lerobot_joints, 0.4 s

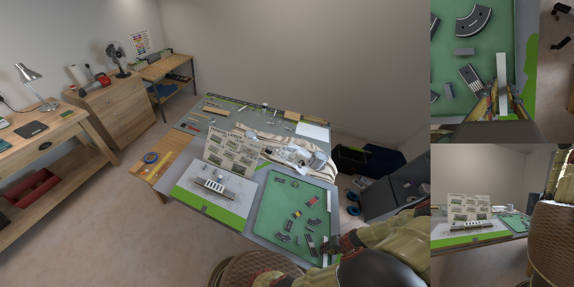R joints 59 25 49 94 0 12 -39, 261 -387 39, 0 0 -100, -35 -94 0, 19. Torso joints 269. Base. Camera 54 195 1053, 68 8 -73, 12 -99 0
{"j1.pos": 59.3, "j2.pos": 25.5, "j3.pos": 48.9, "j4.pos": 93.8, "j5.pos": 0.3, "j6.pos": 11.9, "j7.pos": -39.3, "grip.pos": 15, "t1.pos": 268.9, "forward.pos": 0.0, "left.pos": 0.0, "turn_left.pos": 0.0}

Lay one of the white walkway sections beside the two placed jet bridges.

{"j1.pos": 57.5, "j2.pos": 16.2, "j3.pos": 48.3, "j4.pos": 99.0, "j5.pos": 0.1, "j6.pos": 16.4, "j7.pos": -39.3, "grip.pos": 7, "t1.pos": 264.2, "forward.pos": 0.2, "left.pos": 0.2, "turn_left.pos": 0.0}
